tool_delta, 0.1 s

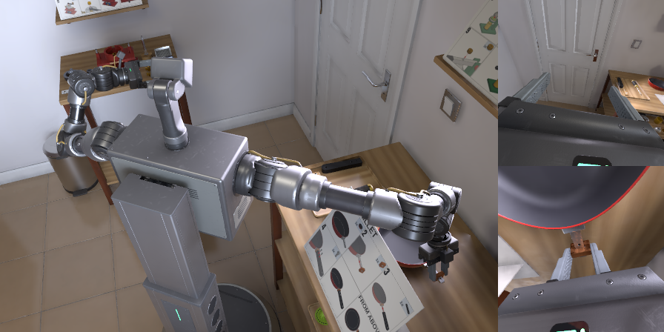R 504 1250 710, 13 94 -31, 92 0 40, 35. L -410 921 1427, 92 15 35, 34 12 -93, 110. Base. Camera 2162, -5 71 70, 100 7 0

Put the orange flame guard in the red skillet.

R514501495500500500465 L500500500 B500500500
